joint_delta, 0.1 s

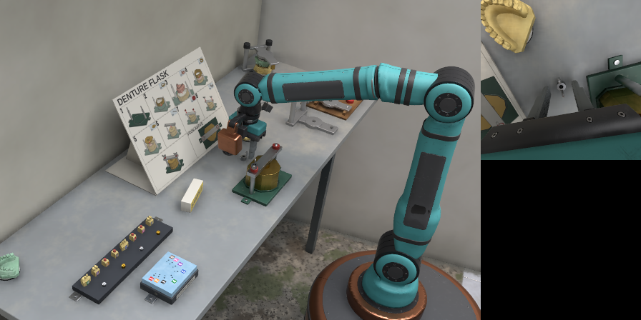R joints -27 -4 112 0 71 -77, 545 245 29, 0 0 -100, -97 -24 0, 42. Camera -508 1388 1142, 55 -59 -59, -69 -72 8

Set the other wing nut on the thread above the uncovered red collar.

R500504513500483500500
